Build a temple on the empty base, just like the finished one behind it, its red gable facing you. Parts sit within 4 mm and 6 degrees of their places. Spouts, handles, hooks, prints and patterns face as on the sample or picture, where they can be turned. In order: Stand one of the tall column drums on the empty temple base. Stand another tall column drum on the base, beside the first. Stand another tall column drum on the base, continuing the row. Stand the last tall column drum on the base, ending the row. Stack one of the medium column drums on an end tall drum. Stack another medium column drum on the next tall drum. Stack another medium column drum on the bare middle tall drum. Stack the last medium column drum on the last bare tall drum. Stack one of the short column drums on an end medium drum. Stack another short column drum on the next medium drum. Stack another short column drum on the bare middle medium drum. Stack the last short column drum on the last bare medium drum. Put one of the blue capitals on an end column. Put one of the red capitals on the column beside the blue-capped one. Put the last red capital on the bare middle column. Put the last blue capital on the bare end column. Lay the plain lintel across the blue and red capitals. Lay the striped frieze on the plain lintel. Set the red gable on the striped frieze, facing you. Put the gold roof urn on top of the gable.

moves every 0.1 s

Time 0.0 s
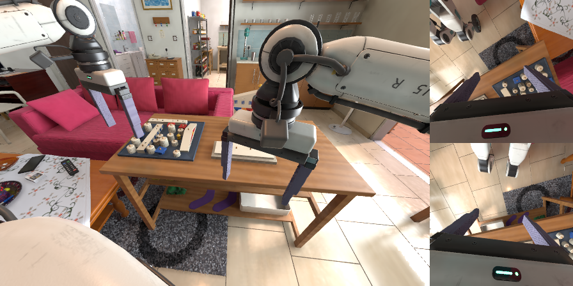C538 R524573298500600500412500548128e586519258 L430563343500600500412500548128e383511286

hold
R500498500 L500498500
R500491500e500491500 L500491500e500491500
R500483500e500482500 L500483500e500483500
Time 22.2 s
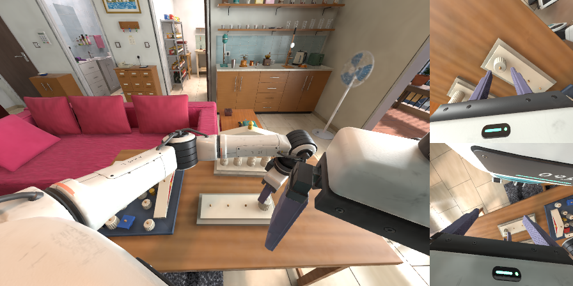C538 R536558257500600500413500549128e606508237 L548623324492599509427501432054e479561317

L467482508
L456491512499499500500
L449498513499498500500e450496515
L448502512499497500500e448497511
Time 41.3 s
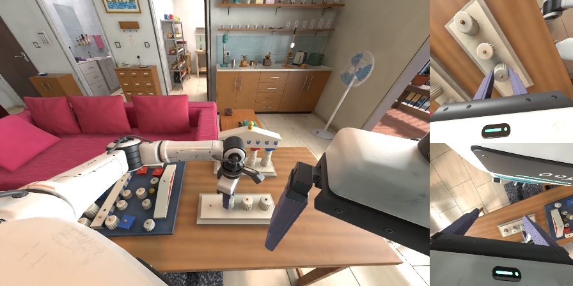C538 R536558257500600500413500549128e606508237 L515634324500600500456500410041e439569322

L500505500
L500502500
hold
hold
L500501500500500500512
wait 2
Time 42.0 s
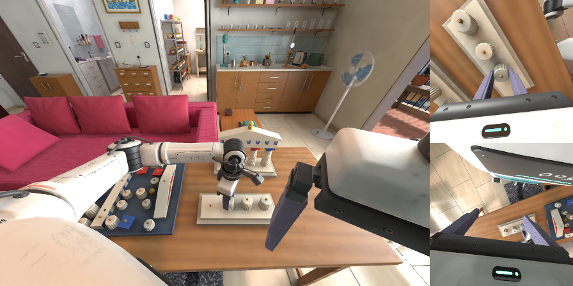C538 R536558257500600500413500549128e606508237 L514635324500600500456500410041e439570321

hold
hold
hold
L500497500
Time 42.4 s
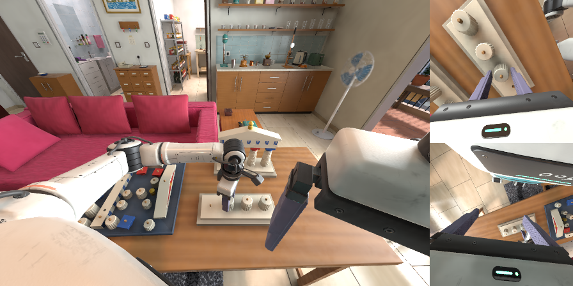C538 R536558257500600500413500549128e606508237 L514636323500600500456500410053e439570321

L500491500
L499484500
L496477500
L487477500
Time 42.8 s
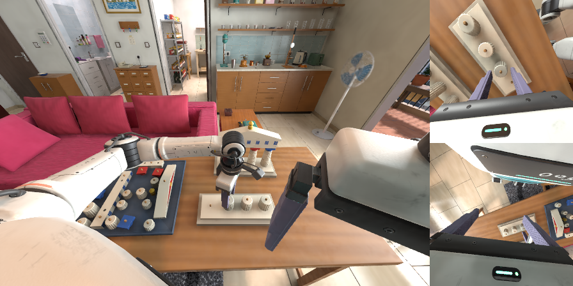C538 R536558257500600500413500549128e606508237 L513628324500600500456500410053e439567322

L473481499
L460488499500501500500
L451495498500502500500
L448499498500502500500
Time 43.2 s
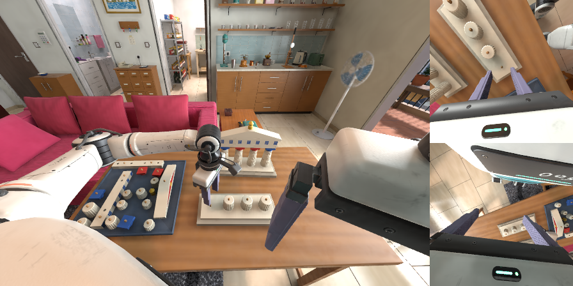C538 R536558257500600500413500549128e606508236 L495623323501600501454501411053e422563320

L448500498499503501500
L447501498499504501500
L447501499500504500500
L447500498500504500500
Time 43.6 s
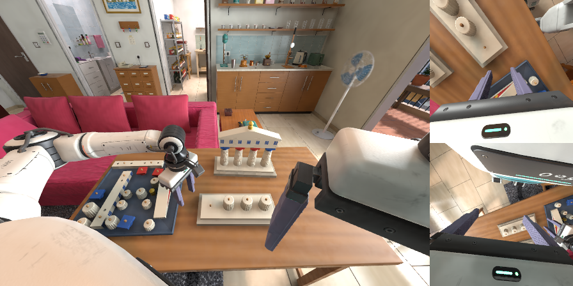C538 R536558257500600500413500549128e606508236 L471623322501600501449501414053e399556310

L448500498500504501500
L448500499500504501500
L447501499499503501500
L446501499499503501500
